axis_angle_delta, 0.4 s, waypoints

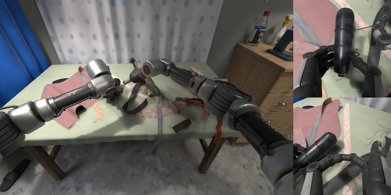R 843 -56 62, 64 46 -61, 58 -81 1, 0, tips 0 -7 128, 23 84 143, 0 4 131, -23 89 140. L 769 40 39, 53 -12 -84, -21 -98 0, 39, tips 0 29 144, 23 -26 146, 0 -28 147, -23 -25 146. Base. Head -12 38. Camera 135 -18 484, 77 -16 -62, -21 -98 0

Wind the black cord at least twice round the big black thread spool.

right position: -0.2 -1.6 -0.3; rotation: 0.37 -0.55 0.75 0.1; thumb: 0.0 1.7 -1.2; index: 0.0 0.4 -0.3; middle: 0.0 -2.8 -2.5; ring: 0.0 0.1 0.0
left position: -0.4 -2.0 -0.7; rotation: 0.21 0.98 0.00 1.5; gripper: 2.4; thumb: 0.0 -3.0 -1.2; index: 0.0 1.7 -0.5; middle: 0.0 1.7 -0.5; ring: 0.0 1.6 -0.5
base: 0.0 0.0 0.0
